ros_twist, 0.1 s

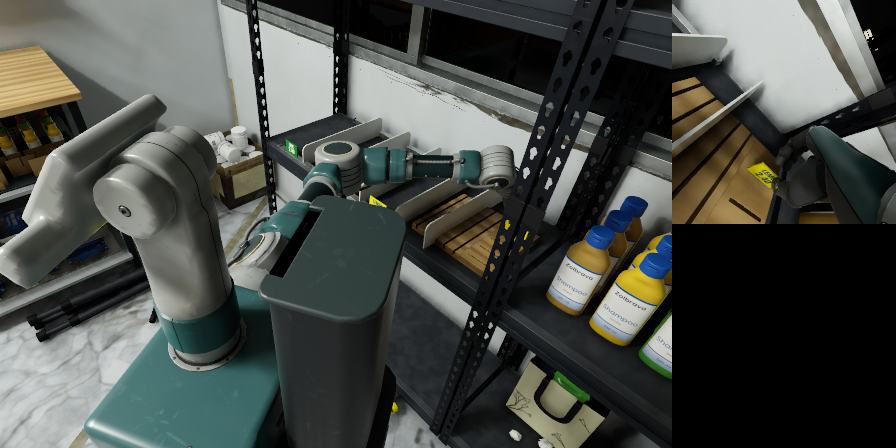R -340 -672 731, -27 5 -96, -52 -85 10, 16, tips 15 32 124, 24 62 126, 6 62 125, -10 40 66, -21 39 59. Base. Camera -159 205 1360, 23 -73 -64, -95 -32 1

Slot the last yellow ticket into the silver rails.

twist: {linear: {x: 0.001, y: -0.003, z: -0.073}, angular: {x: 0.00, y: 0.00, z: 0.00}}
gripper: {position: 0.012}
thumb: {thumb_x: -0.001, thumb_y: 0.030, thumb_z: 0.000}
index: {index_x: 0.000, index_y: -0.041, index_z: 0.000}
middle: {middle_x: 0.000, middle_y: -0.022, middle_z: 0.000}
ring: {ring_x: 0.000, ring_y: 0.000, ring_z: 0.000}
little: {little_x: 0.000, little_y: 0.000, little_z: 0.000}
cmd_vel: {linear: {x: 0.000, y: 0.000}, angular: {z: 0.00}}
